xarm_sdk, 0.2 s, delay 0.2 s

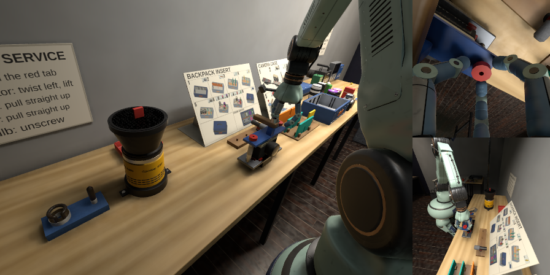R 303 -372 959, 1 1 -100, 6 -100 -1, 36, tips 0 -26 147, 22 13 146, -22 13 146. Base. Camera 35 284 1278, 59 -60 -53, -68 -73 7
arm.set_servo_cartesian([303.0, -371.7, 959.1, -179.7, -0.6, 3.4])
arm.set_gripper_position(216)
arm.move_thumb(0.0, -26.1, 146.6)
arm.move_index(22.4, 12.9, 146.3)
arm.move_middle(-22.4, 13.4, 146.2)
base.move(0.0, 0.0, 0.0)

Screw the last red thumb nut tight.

arm.set_servo_cartesian([303.0, -372.2, 959.2, -180.0, -1.0, 55.3])
arm.move_thumb(0.0, -26.0, 146.6)
arm.move_index(23.0, 12.8, 146.2)
arm.move_middle(-22.2, 13.3, 146.2)
